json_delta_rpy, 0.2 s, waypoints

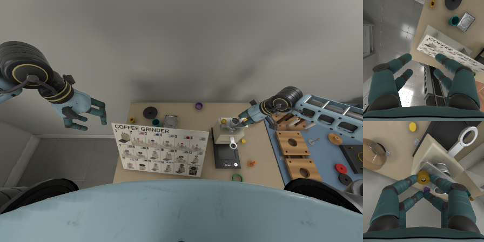R 437 -303 956, 22 19 -96, -58 82 3, 19, tips 18 -17 131, 19 18 131, -19 6 127, -19 -7 128. L 333 297 1125, 0 0 -100, 35 -94 0, 44, tips 19 30 131, 19 -30 131, -19 -31 131, -19 30 131. Base. Head 0 62. Camera 118 0 1524, 47 0 -88, 0 -100 0

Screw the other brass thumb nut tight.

{"right": {"position": {"x": 4.6, "y": -11.0, "z": -1.8}, "rotation": {"roll": -5.7, "pitch": 6.4, "yaw": -40.0}, "grip": 0.04, "thumb": {"thumb_x": 0.4, "thumb_y": 11.8, "thumb_z": -4.6}, "index": {"index_x": 0.0, "index_y": -18.1, "index_z": -7.5}, "middle": {"middle_x": 0.0, "middle_y": -5.7, "middle_z": -2.7}, "ring": {"ring_x": 0.0, "ring_y": 5.9, "ring_z": -2.8}}, "left": {"position": {"x": -0.6, "y": 0.0, "z": 0.3}, "thumb": {"thumb_x": 0.0, "thumb_y": 0.2, "thumb_z": 0.0}, "index": {"index_x": 0.0, "index_y": -0.2, "index_z": 0.0}, "middle": {"middle_x": 0.0, "middle_y": -0.4, "middle_z": 0.2}, "ring": {"ring_x": 0.0, "ring_y": 0.9, "ring_z": 0.1}}, "base": {"forward": -0.2, "left": -0.1, "turn_left": 0.0}, "head": {"pan": -0.1, "tilt": 0.0}}
